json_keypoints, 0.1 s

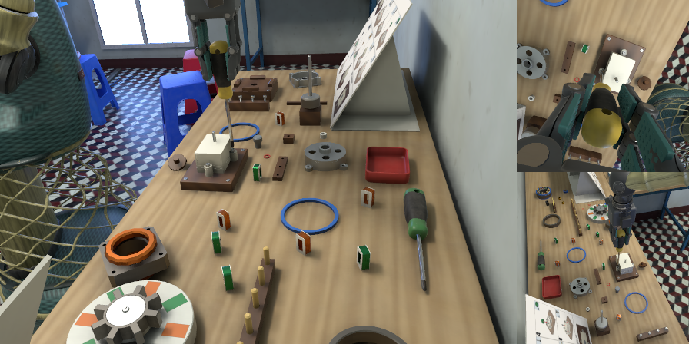R 597 -608 212, 0 1 -100, -95 32 0, 30. Camera 562 -1341 423, 10 86 -51, 98 -16 -8
{"arm": {"points": [597.3, -609.4, 331.9, 621.1, -615.9, 211.8, 573.3, -599.9, 212.0]}}

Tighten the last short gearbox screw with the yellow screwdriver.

{"arm": {"points": [596.4, -610.3, 323.4, 615.1, -615.8, 203.2, 577.1, -599.7, 203.7]}}
